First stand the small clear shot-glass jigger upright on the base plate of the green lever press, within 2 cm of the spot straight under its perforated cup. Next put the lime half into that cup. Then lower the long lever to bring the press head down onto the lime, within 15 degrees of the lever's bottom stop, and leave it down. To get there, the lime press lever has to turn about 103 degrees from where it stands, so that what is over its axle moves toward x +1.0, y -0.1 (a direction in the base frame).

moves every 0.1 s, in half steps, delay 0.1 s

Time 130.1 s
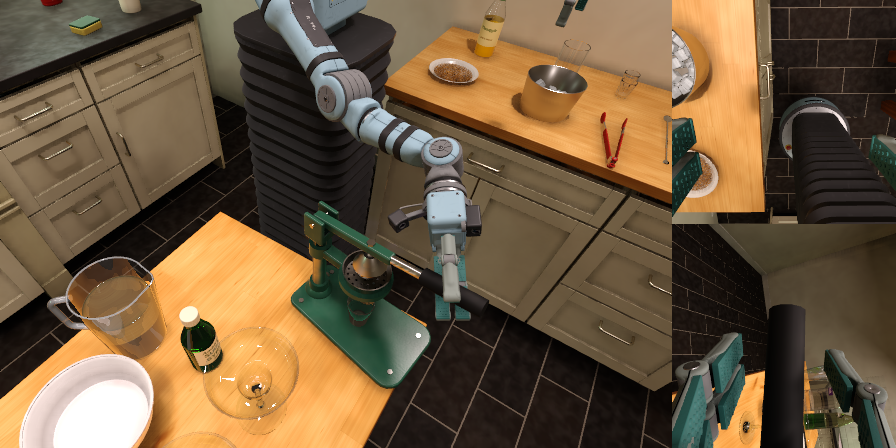C548 R547613322494521402470406482064e511600424 L638586495500600500445500417120e590546526

hold
hold
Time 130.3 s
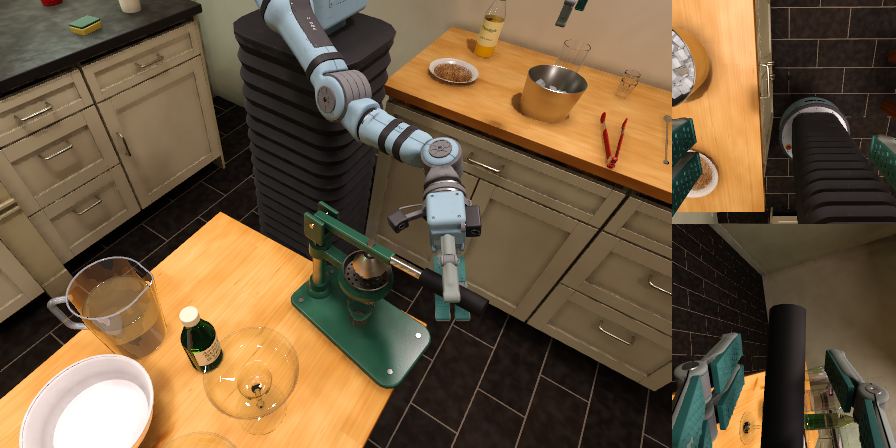C548 R547613322494521402470406482064e511601424 L638586495500600500445500417120e590546526

hold
R501498503
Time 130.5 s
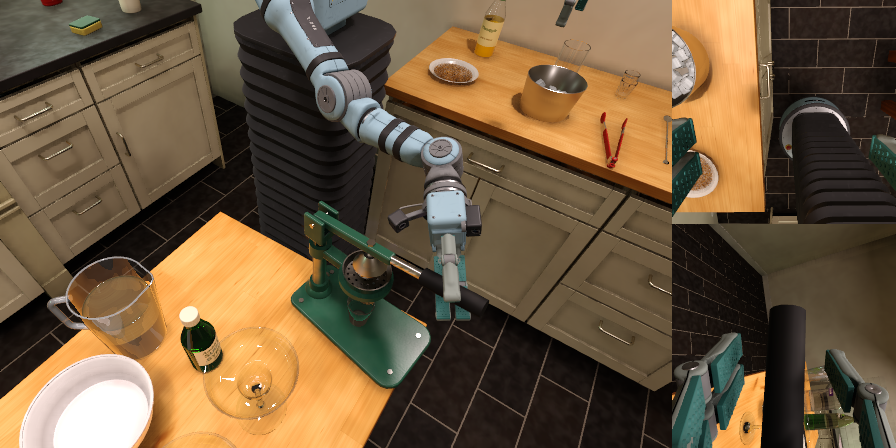C548 R547613322494521402470406482064e511601424 L638586495500600500445500417120e590546526

hold
R500498500
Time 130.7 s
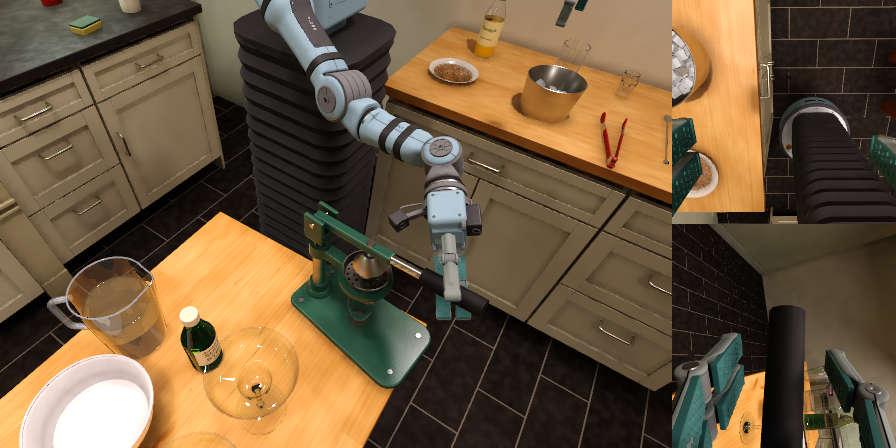C548 R547613323494521402470406481064e511601424 L638586495500600500445500417120e590546526

hold
hold
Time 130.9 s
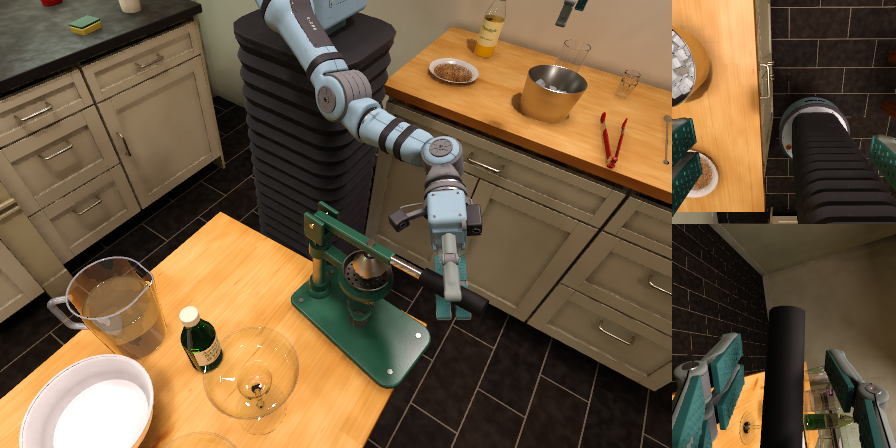C548 R547613322494521402470406481064e511601424 L638586495500600500445500417120e590546527

R501494523501502498500
R502490547499502497500
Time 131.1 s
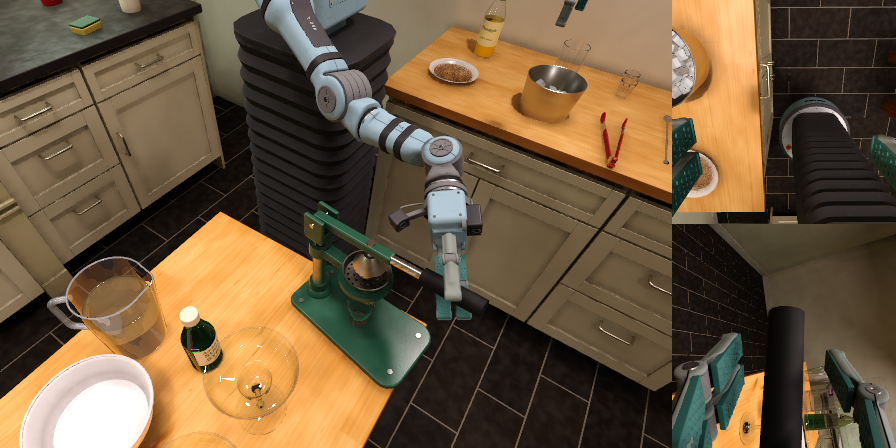C548 R547613323494521402470406481064e511601424 L638586495500600500445500417120e590546527

R504486565
R503484572
